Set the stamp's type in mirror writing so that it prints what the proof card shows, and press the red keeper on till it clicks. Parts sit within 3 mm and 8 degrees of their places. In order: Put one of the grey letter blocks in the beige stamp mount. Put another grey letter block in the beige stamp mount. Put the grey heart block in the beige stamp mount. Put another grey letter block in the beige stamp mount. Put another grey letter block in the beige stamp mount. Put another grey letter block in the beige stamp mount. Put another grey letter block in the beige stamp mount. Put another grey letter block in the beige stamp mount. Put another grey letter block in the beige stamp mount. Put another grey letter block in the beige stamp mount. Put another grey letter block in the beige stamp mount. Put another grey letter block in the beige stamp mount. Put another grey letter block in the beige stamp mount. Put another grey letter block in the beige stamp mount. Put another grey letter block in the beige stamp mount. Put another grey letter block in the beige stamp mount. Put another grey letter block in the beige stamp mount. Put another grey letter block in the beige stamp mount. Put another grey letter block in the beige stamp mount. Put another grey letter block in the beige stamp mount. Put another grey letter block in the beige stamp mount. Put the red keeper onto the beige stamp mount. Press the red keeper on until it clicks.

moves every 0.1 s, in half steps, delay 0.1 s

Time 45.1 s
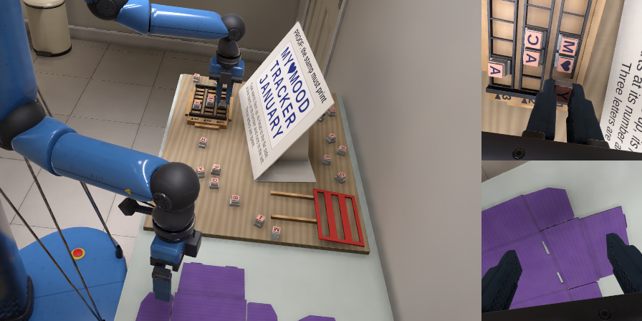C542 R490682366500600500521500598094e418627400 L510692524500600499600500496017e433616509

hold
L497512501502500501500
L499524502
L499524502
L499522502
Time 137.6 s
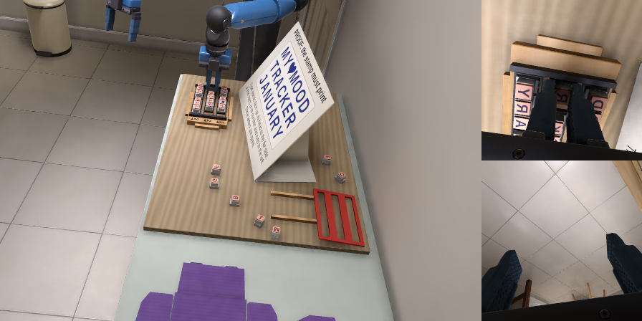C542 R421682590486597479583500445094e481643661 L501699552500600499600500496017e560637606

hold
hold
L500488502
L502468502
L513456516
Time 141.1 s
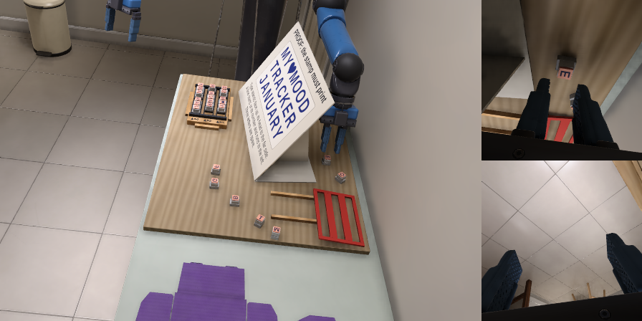C542 R421682589486597479583500445094e481643661 L586695481499594467600500496028e584630580

hold
hold
hold
L500500498
L500502498
hold
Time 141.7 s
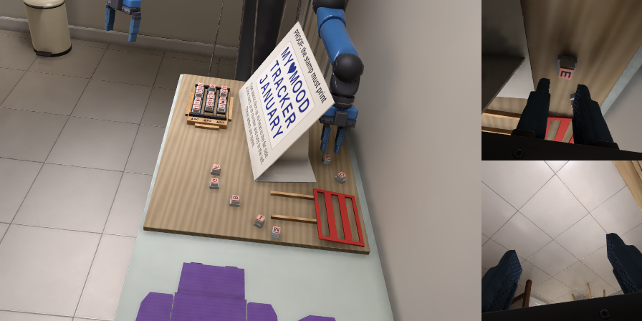C542 R421682590486597479583500445094e481643661 L586694481499594466600500496028e584630580

hold
hold
L502518500
L504536501
L502532502
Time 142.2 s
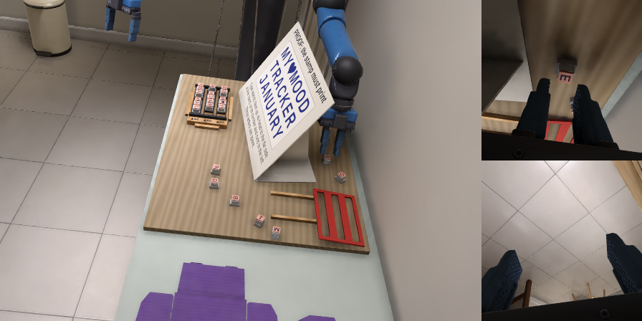C542 R421682590486597479583500445094e481643661 L586698481499594466600500496028e584630580

L500520502498500500472
L500510502
L500504502500500500500
hold
L500498500
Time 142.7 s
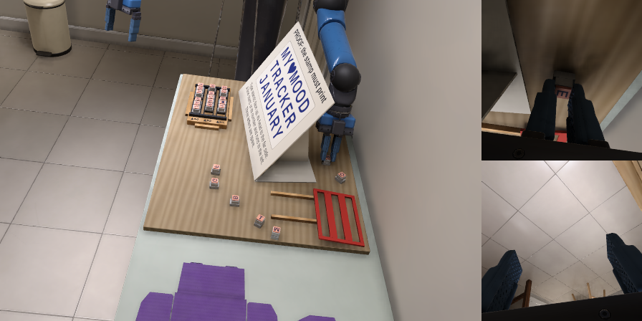C542 R421682590486597479583500445094e481643661 L586702481499594466600500496017e584630580

hold
L500496500
L500478500
L499456504500502500500
L497444527502508500500
L492442556506514501500
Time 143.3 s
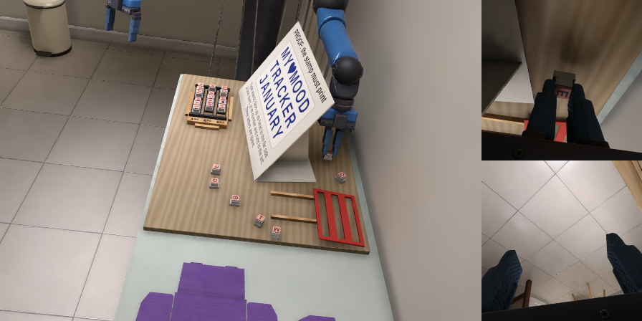C542 R421682589486597479583500445094e481643661 L586695482498594466600500495017e584631581

L485460590513518502500
L479480616519520503500
L478492628520524500500
L478496630520532498500
L478498630518538499500
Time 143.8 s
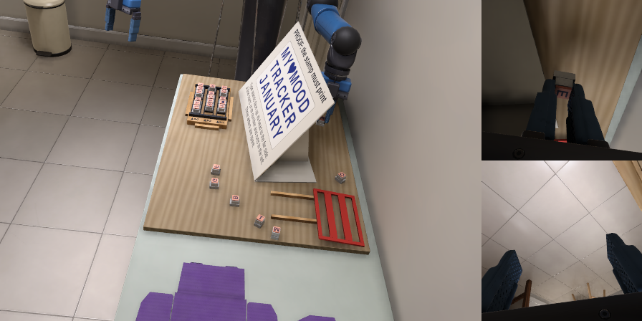C542 R421682590486597479583500445094e481643661 L581687510492597479597502475017e583639600

L478498630518542499500
L478498630518544497500
L478498630517548495500
L481498632515552495500
L481496632511552496500
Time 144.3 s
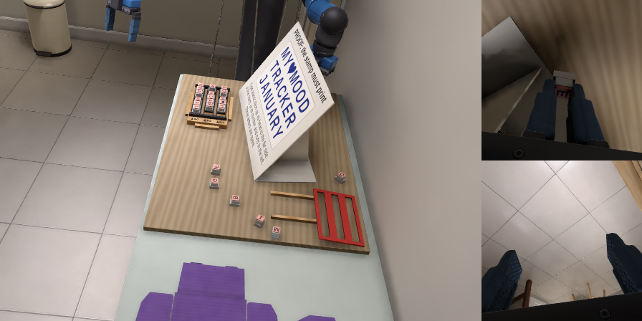C542 R421682590486597479583500445094e481643661 L575686546491600498578506438017e582643623

L476496631509554496500
L469496626508556498500
L447496614506560499500
L424498592504562497500
L409500556499560496500
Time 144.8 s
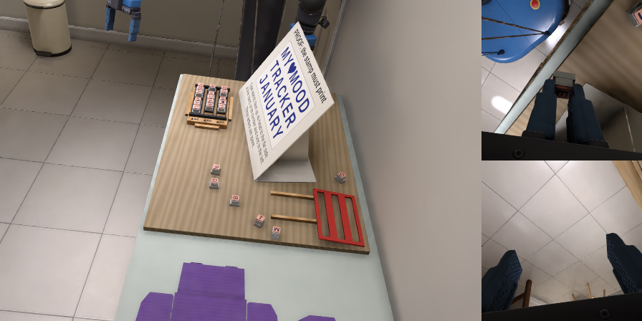C542 R421681590486597479583500445094e481643661 L565684579497600507536508407017e588639649

L403502525495556497500
L393502506495560497500
L383504494494572499500
L377504483496582503500
L383504472502584508500
